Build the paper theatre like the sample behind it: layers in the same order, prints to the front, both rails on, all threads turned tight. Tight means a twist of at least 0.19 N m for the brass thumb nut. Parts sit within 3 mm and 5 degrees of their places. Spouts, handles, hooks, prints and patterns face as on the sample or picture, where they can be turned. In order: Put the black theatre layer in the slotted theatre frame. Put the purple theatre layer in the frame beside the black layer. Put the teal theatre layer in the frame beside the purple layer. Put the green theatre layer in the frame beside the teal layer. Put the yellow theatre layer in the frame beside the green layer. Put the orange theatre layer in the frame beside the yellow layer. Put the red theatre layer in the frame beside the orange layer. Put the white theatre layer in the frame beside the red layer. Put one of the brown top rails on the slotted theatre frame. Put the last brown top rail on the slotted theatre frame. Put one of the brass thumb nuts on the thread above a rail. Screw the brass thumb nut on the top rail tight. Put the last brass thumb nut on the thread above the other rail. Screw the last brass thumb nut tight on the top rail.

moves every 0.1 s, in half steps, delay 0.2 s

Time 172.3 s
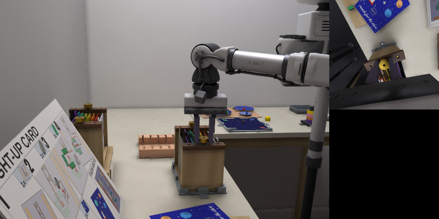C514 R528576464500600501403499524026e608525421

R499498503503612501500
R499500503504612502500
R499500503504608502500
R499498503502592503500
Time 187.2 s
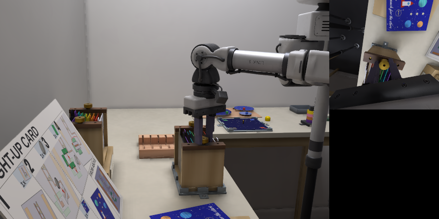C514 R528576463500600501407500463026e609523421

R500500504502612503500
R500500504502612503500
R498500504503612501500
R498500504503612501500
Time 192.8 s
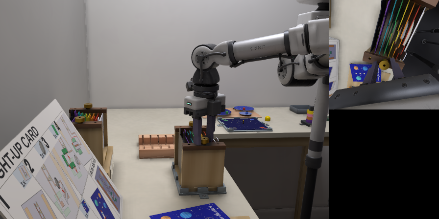C514 R528576464499600501580500560035e610501426

hold
R502500499500514500500
R502500499500542500500
R500500500500570500500
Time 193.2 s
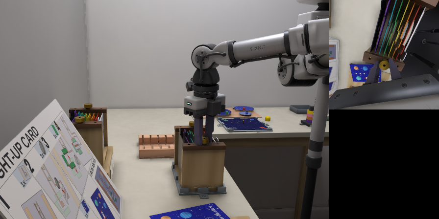C514 R528576464499600501581500559026e610501426

R500500500501594502500
R500500500501606502500
R498500501501610502500
R498500501502612503500
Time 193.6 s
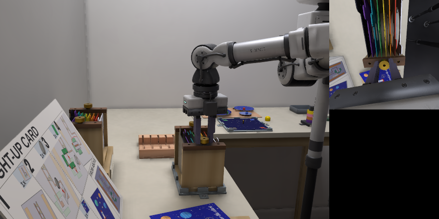C514 R528576464500600501600500505026e610506424

R498500501502612503500
R498500501502612503500
R498500501502612503500
R497500502502612503500e500536493
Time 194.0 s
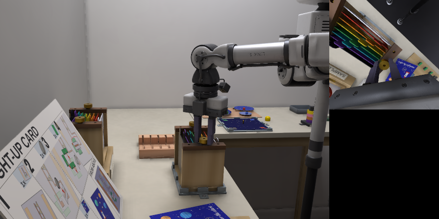C514 R528576464500600501571500430026e609511423

R497500502504612502500
R497500502504612502500
R497500502504612502500
R498500504504612502500
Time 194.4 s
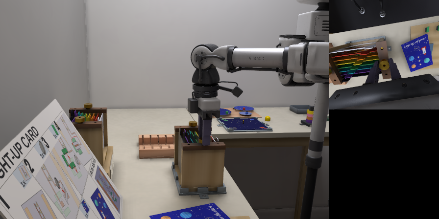C514 R528576464500600500496500400026e609517422

R498500504504612502500
R498500504504612502500
R498500504504612502500
R498500504504612502500
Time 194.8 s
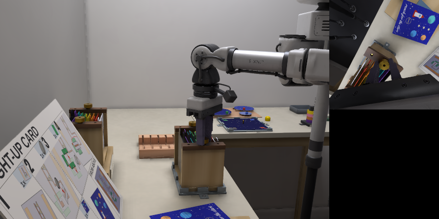C514 R528576463500600500423500436026e609522421

R499500505503612501500
R499500505503612501500
R499500505503612501500
R500500504503612501500
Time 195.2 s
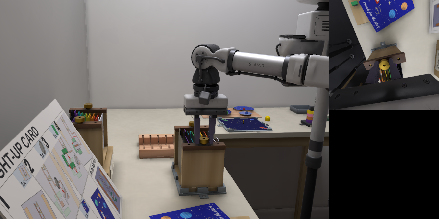C514 R528576463499600501403499523026e608525421

R500500504503614501500
R500500504504614502500
R500500504504612502500
R500500504504602502500
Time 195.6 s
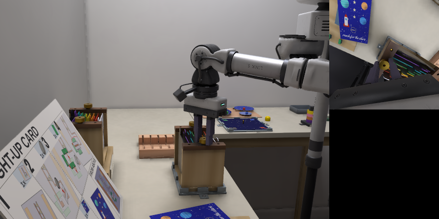C514 R528576464500600500453499588026e608529421

R499500503503584501500
R499500503503556501500
R501500502503524501500
R501500502503506501500
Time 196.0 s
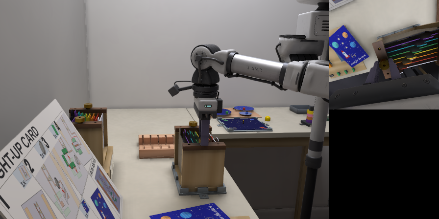C514 R528576464500600500509500600026e607531421

hold
hold
R499500503503500501510
R499500503503500501509
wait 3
